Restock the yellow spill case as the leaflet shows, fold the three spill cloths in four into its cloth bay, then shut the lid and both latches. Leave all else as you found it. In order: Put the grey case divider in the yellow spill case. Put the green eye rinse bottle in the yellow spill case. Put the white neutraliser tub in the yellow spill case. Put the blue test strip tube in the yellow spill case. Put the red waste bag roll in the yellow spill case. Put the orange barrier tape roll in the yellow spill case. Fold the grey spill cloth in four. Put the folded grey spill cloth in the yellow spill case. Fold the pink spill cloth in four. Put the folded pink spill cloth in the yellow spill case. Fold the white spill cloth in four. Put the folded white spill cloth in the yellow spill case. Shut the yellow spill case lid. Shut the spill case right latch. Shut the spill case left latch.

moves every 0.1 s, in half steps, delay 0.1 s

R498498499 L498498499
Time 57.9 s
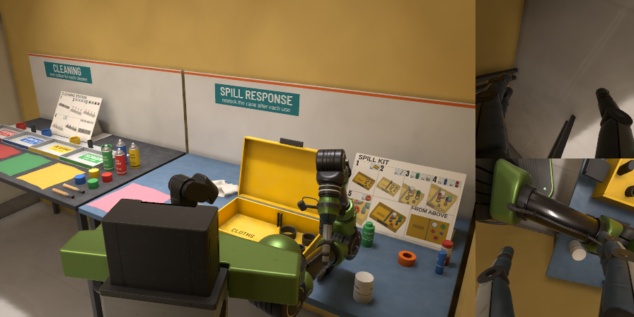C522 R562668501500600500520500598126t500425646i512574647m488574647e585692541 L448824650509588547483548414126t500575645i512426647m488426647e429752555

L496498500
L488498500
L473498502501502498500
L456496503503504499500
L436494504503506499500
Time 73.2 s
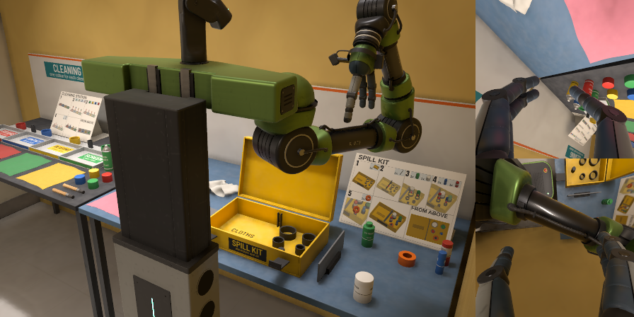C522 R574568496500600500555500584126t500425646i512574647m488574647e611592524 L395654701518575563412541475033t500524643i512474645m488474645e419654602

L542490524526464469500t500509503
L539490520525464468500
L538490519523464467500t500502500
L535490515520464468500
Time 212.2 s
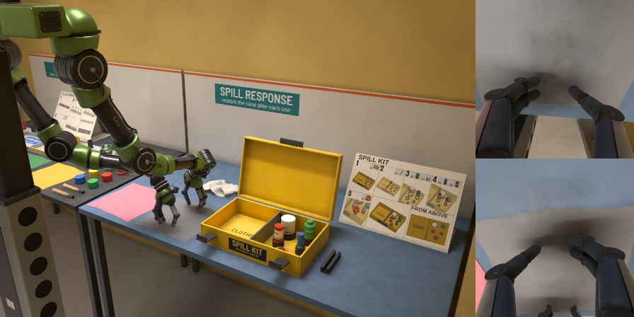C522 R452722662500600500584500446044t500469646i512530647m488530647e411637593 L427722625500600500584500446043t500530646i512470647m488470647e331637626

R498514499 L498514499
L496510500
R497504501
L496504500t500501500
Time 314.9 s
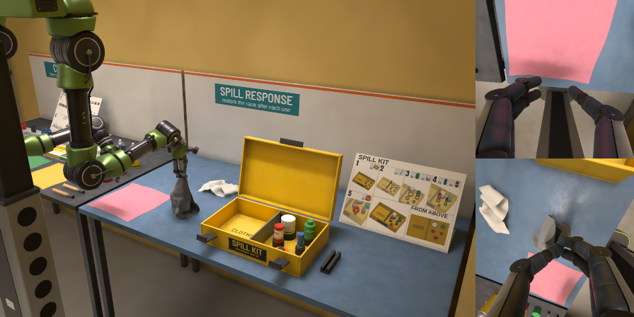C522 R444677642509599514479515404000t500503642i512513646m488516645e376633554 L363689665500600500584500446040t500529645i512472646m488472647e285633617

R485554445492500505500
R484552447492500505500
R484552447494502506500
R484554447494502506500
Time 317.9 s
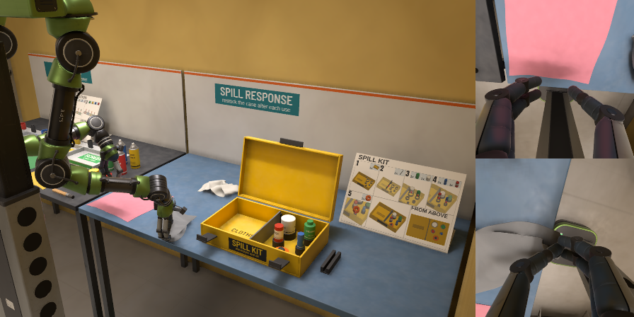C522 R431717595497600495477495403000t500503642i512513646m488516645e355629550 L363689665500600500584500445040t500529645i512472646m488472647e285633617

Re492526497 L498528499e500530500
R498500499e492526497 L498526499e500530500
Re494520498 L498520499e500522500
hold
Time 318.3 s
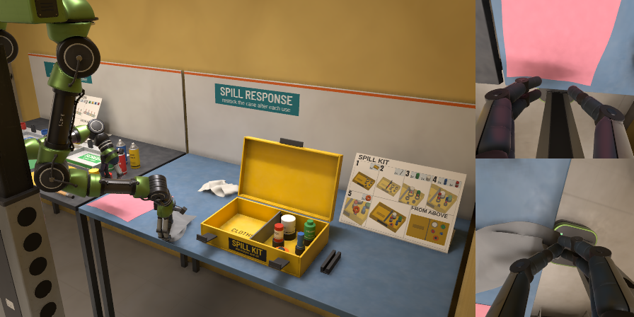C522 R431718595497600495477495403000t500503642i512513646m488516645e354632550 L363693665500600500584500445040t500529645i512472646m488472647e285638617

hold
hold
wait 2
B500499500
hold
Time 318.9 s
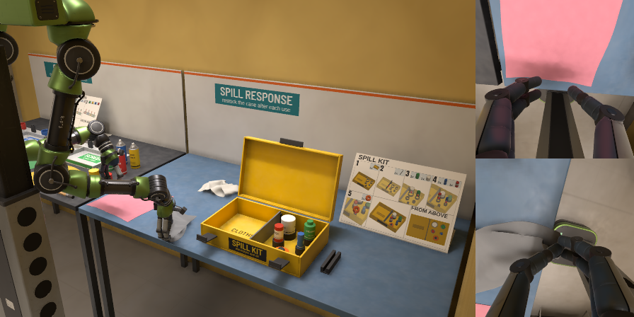C522 R431718595497600495477495403000t500503642i512513646m488516645e353633550 L363694665500600500584500446040t500529645i512472646m488472647e285638617

R498500499
hold
hold
R500498500 L507500497t500497500i500503500m500503500
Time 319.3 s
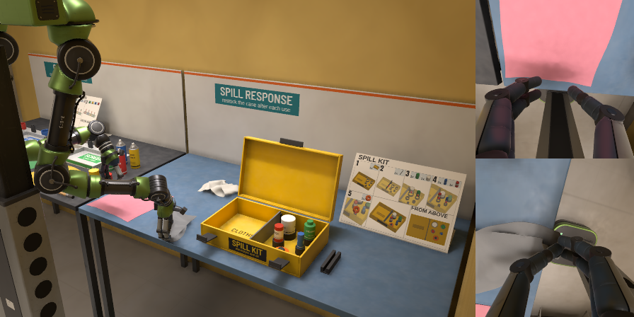C522 R432718595497600495477495403000t500503642i512513646m488516645e354633550 L364694665500600500584500446040t500529645i512472646m488472647e285638617

R502494501 L518500495500498500500t500495500i500504500m500505500
R503492502 L538498488500496500500i500504500m500505500
R505488503501498498500 L557498484500494500500t500495500i500504500m500505500
R506484506503498499500 L578498478500492500500t500498500i500501500m500502500
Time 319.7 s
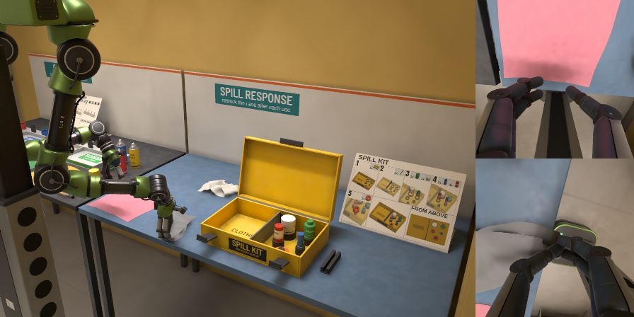C522 R432717596498600495478495403000t500503642i512513646m488516645e354633550 L367694664500600500584500446032t500525645i512475646m488476647e287638618

R507482507 L591498475501490498500t500492497i500506498m500507498
R507480507503498499500 L601500471501488498500t500497500i500502500m500502500
R507478507504498498500 L604498471501488498500t500491497i500507498m500507498
R507478507 L606498470501488498500t500501501i500499501m500500501
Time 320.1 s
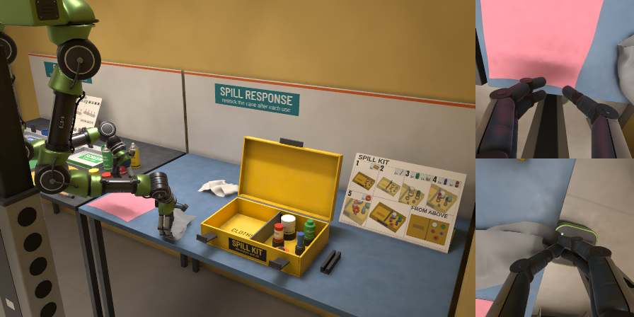C522 R433714597498600497479496402000t500503642i512513646m488516645e354633550 L381694660500600500587501451022t500519644i512479646m488481646e294639624

R507480507 L606496470499488497500t500504501i500499501m500498501
R506480509503498499500 L605498472499488497500t500506502
R506478509503498499500 L605498472498488499500
R506478509504498498500 L604498471500488500500
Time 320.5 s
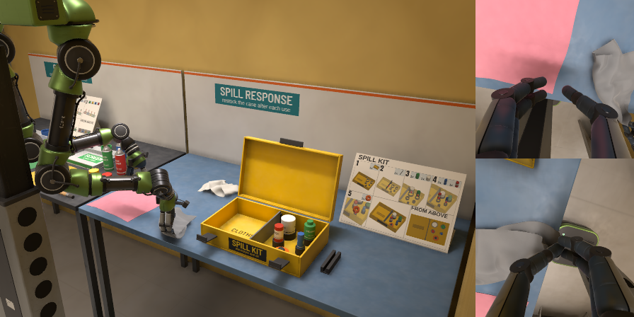C522 R434711598499600498479498402000t500503642i512513646m488516645e354633550 L397694656500600500590500457025t500522645i512479646m488480647e305638628

R507478507 L604496471501488498500
R509476508503498499500 L604496471501488498500
R511472509503496499500 L605496472499488497500
R511468512 L606496475499488497500
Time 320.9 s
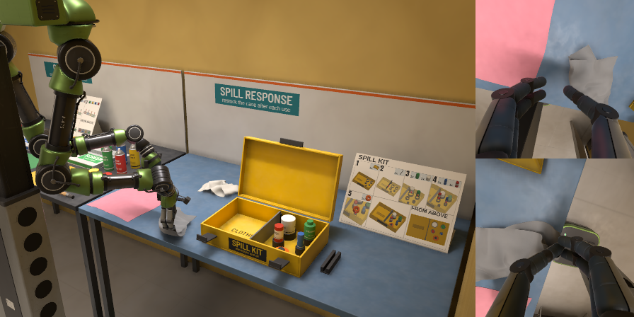C522 R436708600500600500480499402000t500503642i512513646m488516645e355633550 L414694652499600500593501463026t500522645i512479646m488479647e318634631

R513466513500494500500 L606496475499488497500
R515464514 L605496476501488498500
R516464515500494500500 L603494475501490498500
R515464514 L597494478501490498500
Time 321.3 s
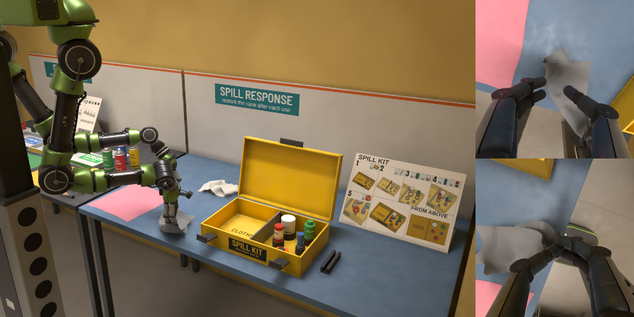C522 R438703602500600500483500401000t500503642i512513646m488516645e357634550 L431694648500600500595500469026t500522645i512479646m488479647e333629633

R513468513500494500500 L586494481501492498500
R508474510 L565496487501492498500
R506482506 L545496488
R502488504 L525496494
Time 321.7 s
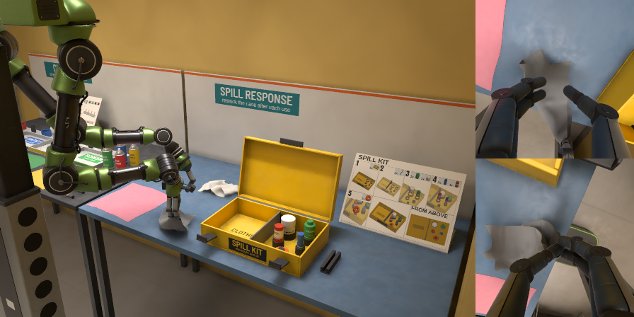C522 R441698604500600500486500401000t500503642i512513646m488516645e360635551 L444693646499600500596501473026t500522645i512479646m488479647e344622633

hold
hold
L498498499
hold
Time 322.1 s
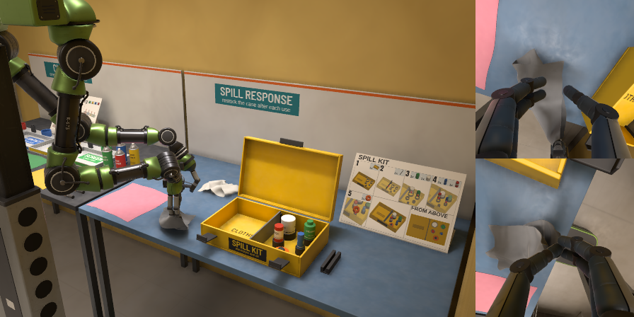C522 R441697604500600500486500401000t500503642i512513646m488516645e360635551 L446693645500600501597500474026t500522645i512479646m488479647e346621633

hold
R497500498 L498500499
R497510498e500512500 L498510499e502510501
R496528500e498528499 L498526499e502526501
R497548501e500544500 L496546500e502542501
R497562501e502552501 L496562500e503550502
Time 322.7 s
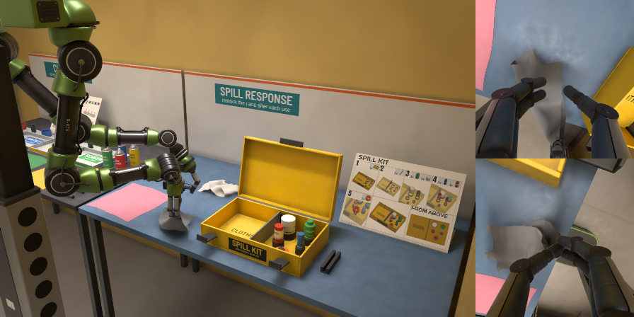C522 R441701604500600500486500401000t500503642i512513646m488516645e360638551 L446696645500600501597500474026t500522645i512479646m488479647e346623633

R498562499e502556501 L497562501e503552502
R498562499e500556500 L497562501e503554502
R498556499e500556500 L498556499e502556501
R498554499e500558500 L497556498e502556501
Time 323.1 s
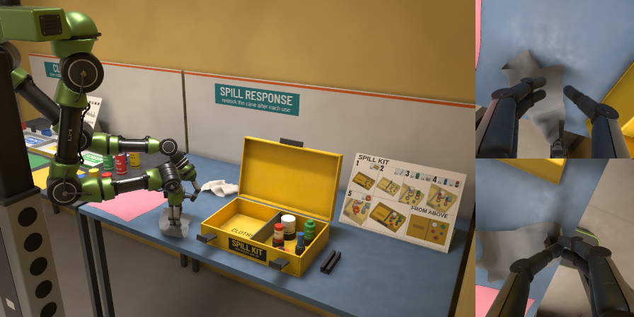C522 R441711604500600500486500401000t500503642i512513646m488516645e360647551 L446706645500600501597500474026t500522645i512479646m488479647e346632633

R497548501e498558499 L497548498e500558500
R497534501e498550499 L496534500e497552501
hold
hold
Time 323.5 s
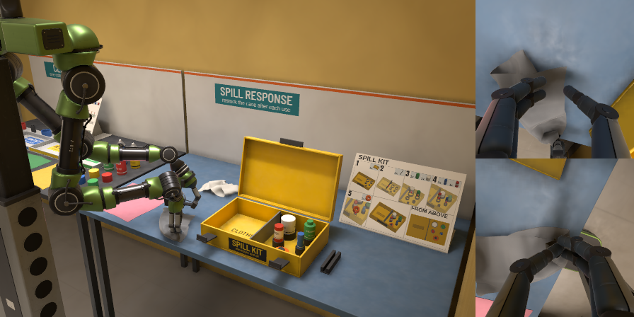C522 R441717604500600500486500401000t500503642i512513646m488516645e360654551 L446713645500600501597500474026t500522645i512479646m488479647e346640633

hold
L498500499
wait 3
L497506501499494502500t500499500i500501500m500502500
L498516503499486502500t500492498i500506499m500507498
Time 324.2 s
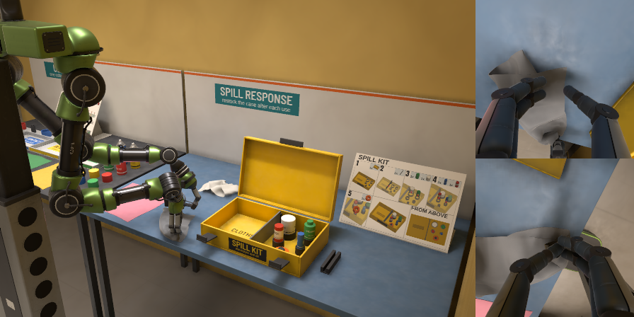C522 R441717604500600500486500401000t500503642i512513646m488516645e360655551 L446713645500600501597500474026t500522645i512479646m488479647e346640633

R497498498 L498530506500476504500t500497499i500502499m500503499
L499540509500470504500t500490497i500508498m500508498
L499542509500470504500t500503501i500499501m500497501
L500538507501476503500m500497501
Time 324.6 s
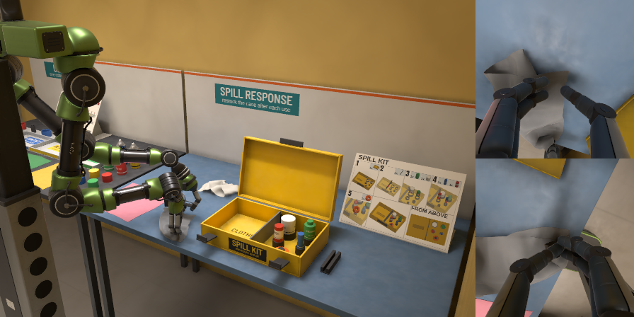C522 R441717604500600500486500401000t500503642i512513646m488516645e360655551 L446718646498600500599502486014t500515643i512484645m488485645e349638633

L500530504502484501500
L498524503
L497516501
L496512500
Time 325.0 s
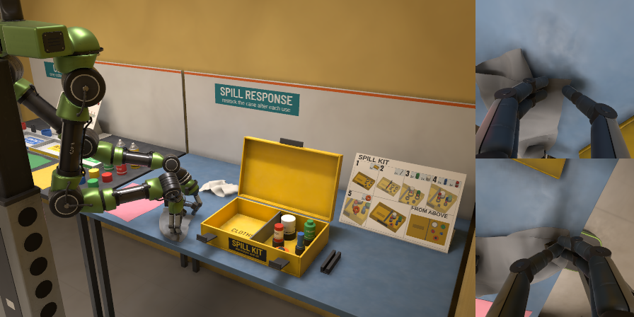C522 R441717604500600500486500401000t500503642i512513646m488516645e360655551 L447723647496600500600504495022t500520645i512482647m488481646e351636633

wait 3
Lt500501501
hold
hold
L496504500499500502500t500497501i500505500m500505500
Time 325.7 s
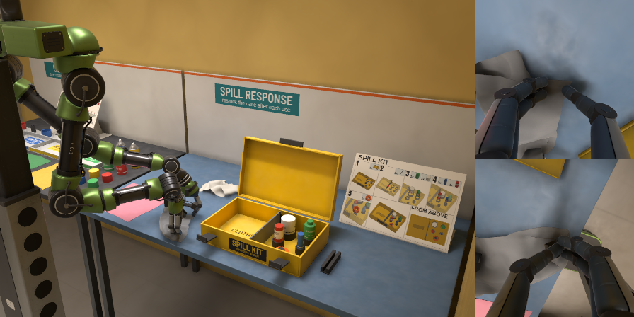C522 R441717604500600500486500401000t500503642i512513646m488516645e360655551 L447724647497600500600503495021t500519645i512481647m488481646e351636633

Lt500496500
Lt500496500i500506500
Lt500495500i500506500m500505500
Li500506500m500505500
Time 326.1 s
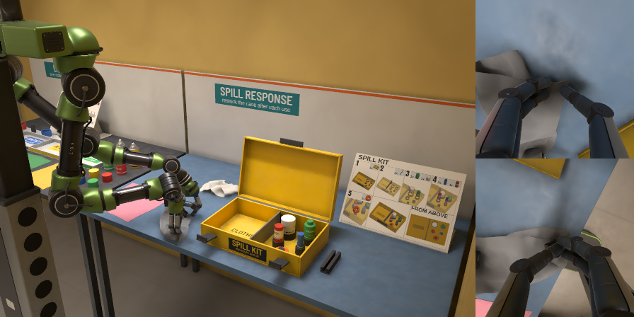C522 R441717604500600500486500401000t500503642i512513646m488516645e360655551 L447724647497600500600503495011t500515645i512487647m488486647e352636633

Lt500496501i500506500m500505500
Lt500496501i500506500m500505500
Lt500496501i500506500m500505500
Lt500495500i500506499m500505500
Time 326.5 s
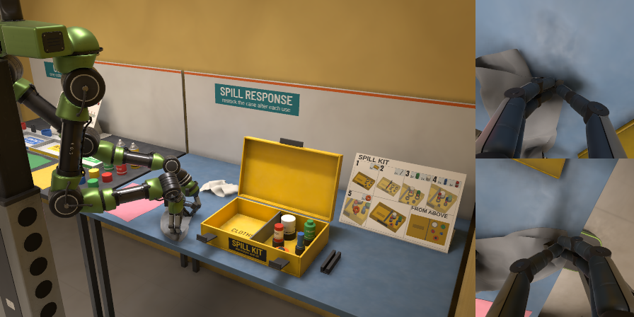C522 R441717604500600500486500401000t500503642i512513646m488516645e360655551 L447724647497600500600503495000t500510646i512493647m488492647e352636633

Lt500495500i500506500m500505500
Lt500495500i500506500m500506500
Lt500495500m500506500
Lt500498499i500503499m500502499
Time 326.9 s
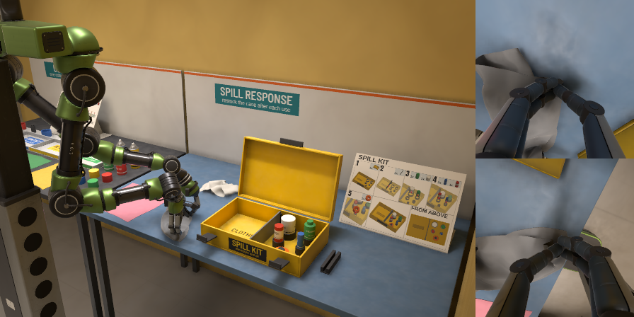C522 R441717604500600500486500401000t500503642i512513646m488516645e360655551 L447723647497600500600503495000t500506646i512497648m488497648e352636633

Lt500489495i500510495m500508496
Lt500481490i500516492m500514492
Lt500477487i500519490m500518491
hold
hold
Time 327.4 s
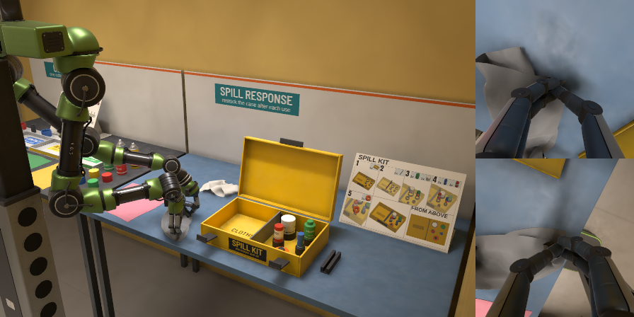C522 R441717604500600500486500401000t500503642i512513646m488516645e360655551 L447724647496600500600504495000t500502644i512499647m488499646e352636633

L496498500t500481489
L494492501
L494482501499500497500
L495472504
L495468504
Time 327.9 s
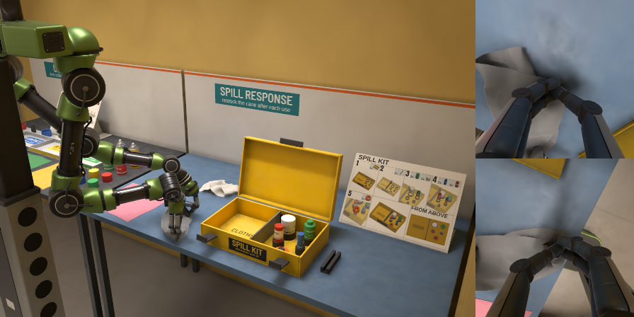C522 R441717604500600500486500401000t500503642i512513646m488516645e360655551 L447723647497600500600503495000t500502644i512500647m488499646e350637633

L495464504499500497500
L495464504
L493464503499500497500
L495464504t500503501i500496500m500497500
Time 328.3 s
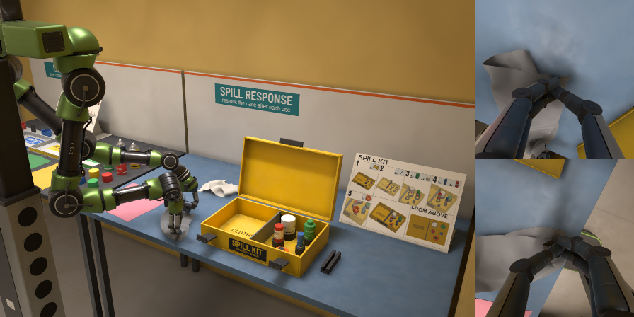C522 R441717604500600500486500401000t500503642i512513646m488516645e360655551 L446717648498600499600502495000t500502644i512500647m488499646e347640633

L495466504499500497500
L495470504
L496476502501500498500t500497499i500502499m500502499
L496484502t500495497i500505498m500504498
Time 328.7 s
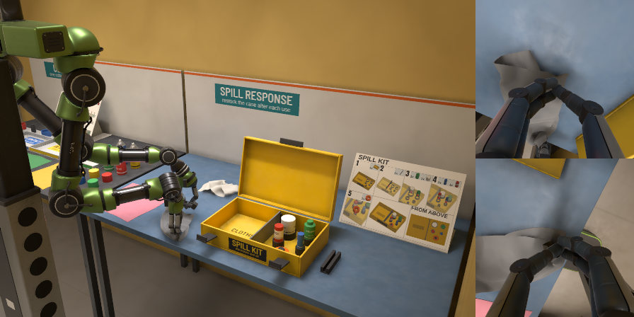C522 R441717604500600500486500401000t500503642i512513646m488516645e360655551 L446713649499600499600500495000t500505645i512496647m488496646e345641633

Lt500498499i500502499m500502499
Lt500501500i500501500m500501500
Lt500499500m500501500
Lt500499500
hold
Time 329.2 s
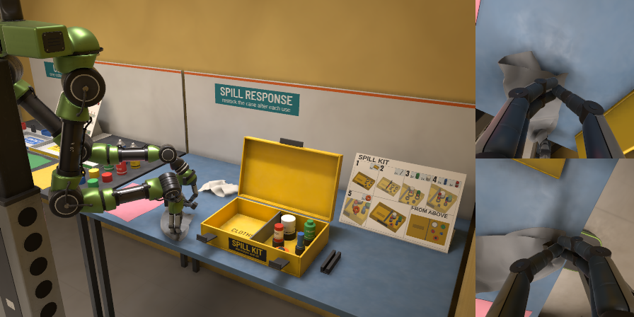C522 R441717604500600500486500401000t500503642i512513646m488516645e360655551 L446711649500600500600500495000t500504645i512496647m488496647e345641633

Lt500499500i500501499m500501500
Lt500499500i500500499
Lt500500499
Lt500500499m500500499
R497498501 L496498500i500501500m500501499
R493498503 L492498502t500498500i500502500m500502499 B500497500
R486498508 L485498505t500497499i500503499 B500493500
R480500509 L480498509t500498499i500502499 B501490500
R479500508 L479500508t500499500i500501500m500501500 B501490500
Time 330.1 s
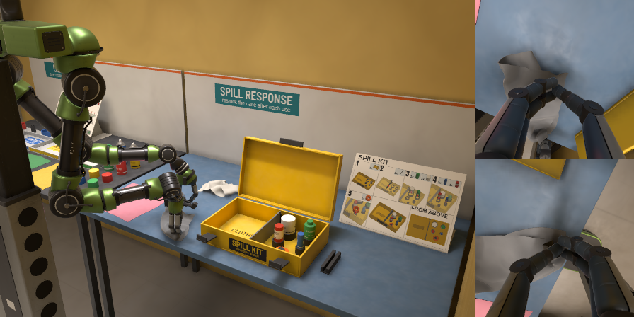C522 R441717604500600500486500401000t500503642i512513646m488516645e361655549 L446711649500600500600500495000t500504645i512496647m488496646e345642632

R480500509 L480500509i500501500 B501491500
R483498508 L483498508i500501499
Lt500499500
Lt500500499i500500499m500500499
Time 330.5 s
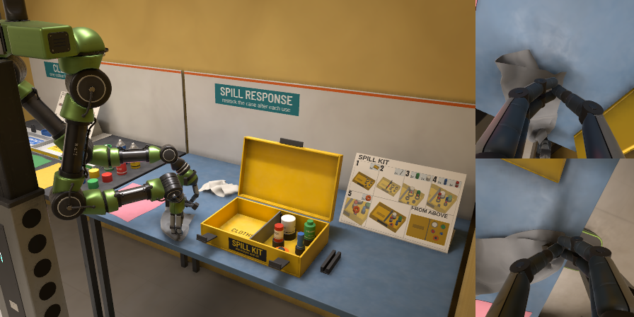C522 R442718604499600500486500401000t500503642i512513646m488516645e363654546 L446711648499600500600501495000t500504645i512496647m488496647e344644631

Lt500499500i500501500
Lm500501500
Lt500498499i500502499m500502499
Lt500499500m500502500
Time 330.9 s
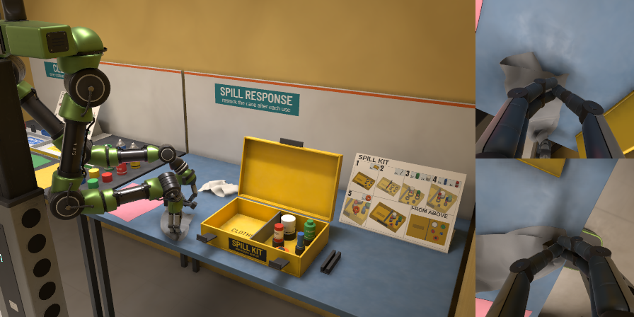C522 R441717604500600500486500401000t500503642i512513646m488516645e362654546 L445711649500600500600500495000t500504645i512496647m488496647e344644631

Lt500500499i500501500m500501500
Lt500499500i500501500m500501500
Lt500499500
Lt500499500m500501499
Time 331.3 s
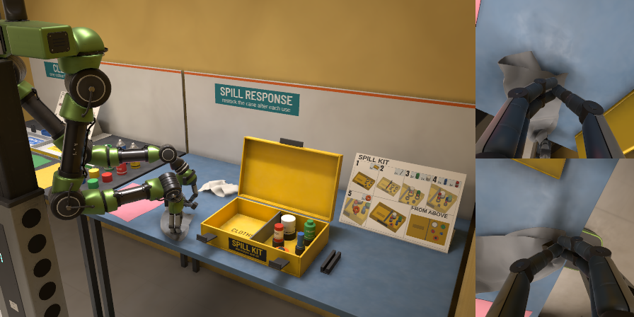C522 R441717604500600500486500401000t500503642i512513646m488516645e362654546 L446711649500600500600500495000t500504645i512496647m488496647e344644631

Lt500500499
Lt500500499
hold
Lt500498500i500502499m500502500
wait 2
Lt500499500i500501500m500501500
Lt500500499i500500499m500500499
Lt500501500i500500499
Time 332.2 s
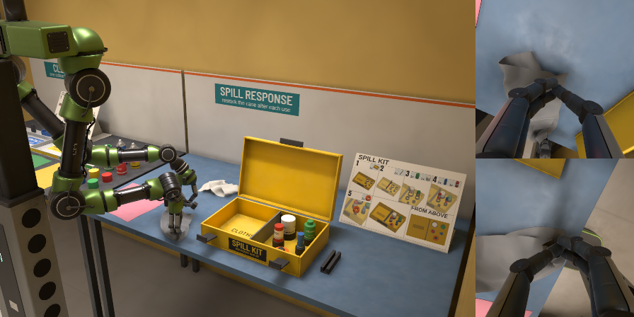C522 R441717604500600500486500401000t500503642i512513646m488516645e362654546 L446711649500600500600500495000t500504646i512496647m488496647e344644631

Lt500500499i500501500
Lt500498499i500502499m500502499
Lt500497499
hold
hold
hold
Lt500499500
hold
hold
Li500502500
hold
Lm500501500
Li500501500
Lt500499500i500501499
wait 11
R498496499 L498496499500504500500t500500499
R498494499 L498494496500508500500t500504500i500497500m500497500
R498488499 L499488494500518500500t500513500i500488500m500488500
R498484499 L499484494500526500500t500520501i500483500m500481500
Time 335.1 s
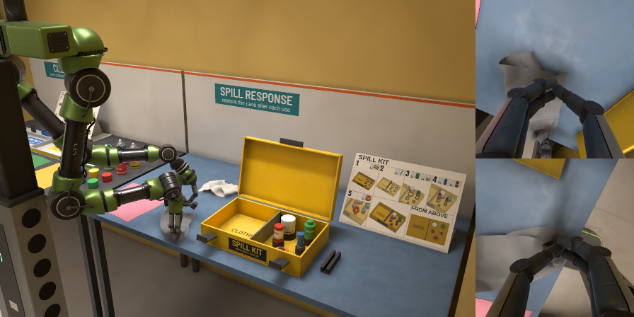C522 R441717604500600500486500401000t500503642i512513646m488516645e362654546 L446711648499600500600501491000t500508645i512493646m488493647e345644631

R498478499 L500478493501536498500t500518500i500482500m500482500
R498474499 L499474490501542498500
R498472499 L500472488501546498500m500494500
R498472499 L500470488500546500500
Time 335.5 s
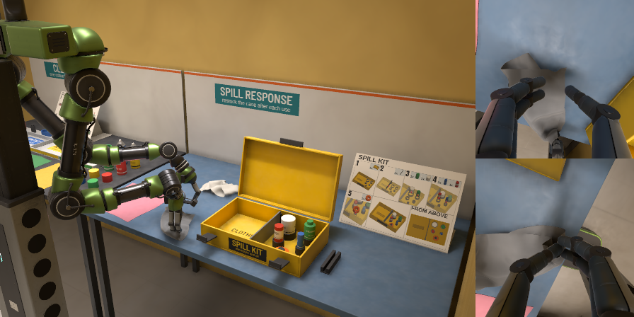C522 R441713604500600500486500401000t500503642i512513646m488516645e362654546 L446707647500600501596500471032t500526645i512476647m488476647e345643632

R498472499 L500472488500546500500
R498474499 L500474488500548500500
R498474499 L500476488500548500500
R497476498 L499480490500548500500
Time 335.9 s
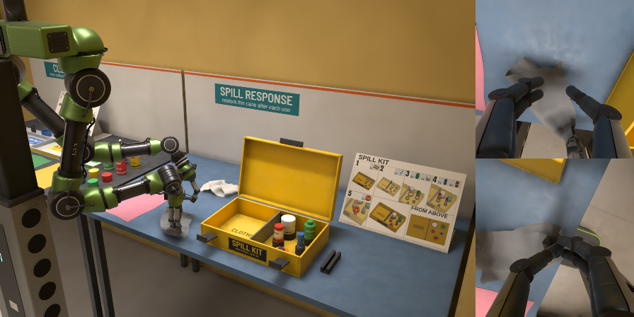C522 R441709604500600500486500401000t500503642i512513646m488516645e362654546 L446703646500600501586500448034t500526645i512475647m488475647e347642633

R497478498501498498500 L499484490499548502500
R497480498 L499486490499548502500
R498482499 L500486488500548500500
R499482497500498500500 L499488490500548500500
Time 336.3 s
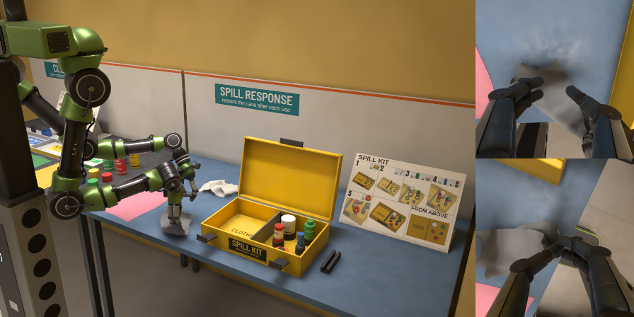C522 R441706604500600500487500401000t500503642i512513646m488516645e362654546 L447701644500600501569501428034t500526645i512475647m488475647e351639635

R499482497 L499488490500548500500
R499482497 L499488490500548500500
R497482498 L499490490502546501500
R497482498500498500500 L501488491502546501500
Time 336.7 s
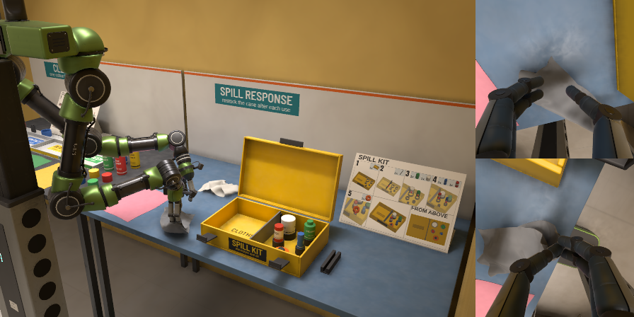C522 R441704603500600500487500401000t500503642i512513646m488516645e362654547 L447700643500600502549501413034t500526645i512475647m488475647e355636636

R497482498 L500490488502546501500
R499482497 L500488488500548500500
R499482497500498500500 L499488490499548502500
R499482497 L499488490499548502500
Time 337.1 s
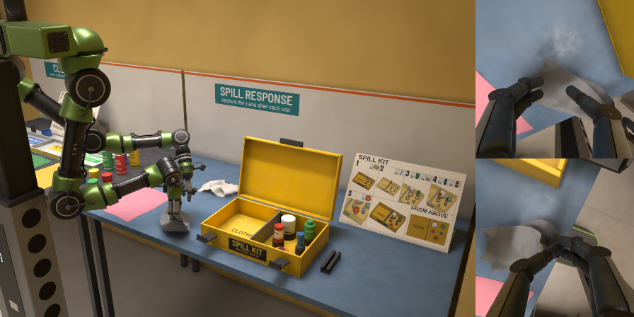C522 R441701603500600500488500401000t500503642i512513646m488516645e362654547 L447698641500600502525502403034t500526645i512475647m488475647e359632636

R497484498 L498490492502544501500
R497486498 L498490492502540501500
R497488498 L500492493502530501500
L499492494500522500500
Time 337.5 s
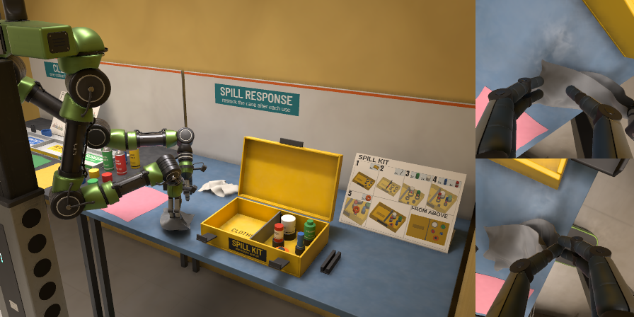C522 R441699603500600500489500401000t500503642i512513646m488516645e362654547 L448697640500600503503503400034t500526645i512475647m488475647e364627636

hold
R497496501
hold
hold
